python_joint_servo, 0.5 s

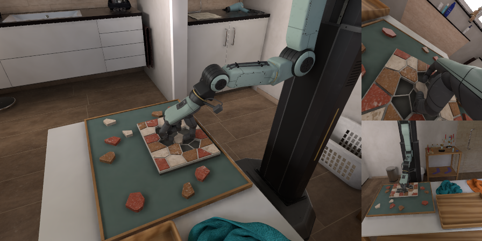R joints -2 -13 108 -11 -59 18, 494 -3 29, 1 -1 -100, 97 -24 1, 18, tips 23 30 129, 23 80 132, 8 54 76, -14 51 67. Torso joints 693. Base. Camera 713 590 554, -30 -77 -57, -93 37 -1
arm.servo_j([-0.033, -0.227, 1.892, -0.198, -1.035, 0.320])
arm.gripper.move(0.018)
arm.move_thumb(0.023, 0.030, 0.129)
arm.move_index(0.023, 0.080, 0.132)
arm.move_middle(0.008, 0.054, 0.076)
arm.move_ring(-0.014, 0.051, 0.067)
torso.move(0.693)
base.move(0.000, 0.000, 0.000)

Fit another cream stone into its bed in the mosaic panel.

arm.gripper.move(0.022)
arm.move_thumb(0.022, 0.028, 0.128)
arm.move_index(0.022, 0.085, 0.131)
arm.move_middle(0.008, 0.053, 0.088)
arm.move_ring(-0.014, 0.049, 0.079)
base.move(0.000, 0.000, -0.001)
